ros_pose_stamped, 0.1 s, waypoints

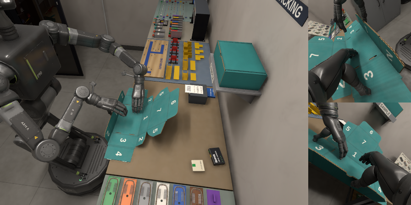R 419 -25 928, 34 1 -94, 94 5 34, 77, tips 16 4 126, 21 96 125, 4 96 125, -12 97 122, -28 97 106. L 494 120 859, 1 -2 -100, 0 100 -2, 96, tips 16 22 117, 21 -116 119, 4 -117 119, -12 -116 116, -28 -113 96. Base. Camera 685 -681 1733, -7 69 -72, 99 12 2
right_pose: {position: {x: 0.4186, y: -0.0253, z: 0.9281}, orientation: {x: 0.678, y: 0.714, z: 0.125, w: 0.121}}
right_gripper: {position: 0.0772}
right_thumb: {thumb_x: 0.0159, thumb_y: 0.0036, thumb_z: 0.1255}
right_index: {index_x: 0.0207, index_y: 0.0959, index_z: 0.1255}
right_middle: {middle_x: 0.0041, middle_y: 0.0957, middle_z: 0.1253}
right_ring: {ring_x: -0.0122, ring_y: 0.0966, ring_z: 0.1216}
right_little: {little_x: -0.0280, little_y: 0.0971, little_z: 0.1061}
left_pose: {position: {x: 0.4940, y: 0.1203, z: 0.8592}, orientation: {x: -0.001, y: 1.000, z: -0.011, w: 0.005}}
left_gripper: {position: 0.0960}
left_thumb: {thumb_x: 0.0156, thumb_y: 0.0218, thumb_z: 0.1174}
left_index: {index_x: 0.0211, index_y: -0.1157, index_z: 0.1186}
left_middle: {middle_x: 0.0039, middle_y: -0.1169, middle_z: 0.1194}
left_ring: {ring_x: -0.0125, ring_y: -0.1160, ring_z: 0.1164}
left_little: {little_x: -0.0281, little_y: -0.1133, little_z: 0.0958}
base: {forward: 0.0000, left: 0.0000, turn_left: 0.000}

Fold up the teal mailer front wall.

right_pose: {position: {x: 0.3983, y: -0.0674, z: 0.9203}, orientation: {x: 0.684, y: 0.702, z: 0.142, w: 0.142}}
right_gripper: {position: 0.0814}
right_thumb: {thumb_x: 0.0149, thumb_y: -0.0014, thumb_z: 0.1245}
right_index: {index_x: 0.0206, index_y: 0.0961, index_z: 0.1254}
right_middle: {middle_x: 0.0041, middle_y: 0.0959, middle_z: 0.1253}
right_ring: {ring_x: -0.0122, ring_y: 0.0965, ring_z: 0.1217}
left_pose: {position: {x: 0.4909, y: 0.1213, z: 0.8444}, orientation: {x: 0.006, y: 1.000, z: 0.002, w: -0.003}}
left_thumb: {thumb_x: 0.0116, thumb_y: 0.0180, thumb_z: 0.1184}
left_index: {index_x: 0.0211, index_y: -0.1158, index_z: 0.1185}
left_middle: {middle_x: 0.0042, middle_y: -0.1138, middle_z: 0.1221}
left_little: {little_x: -0.0281, little_y: -0.1133, little_z: 0.0961}
base: {forward: -0.0002, left: 0.0000, turn_left: 0.000}
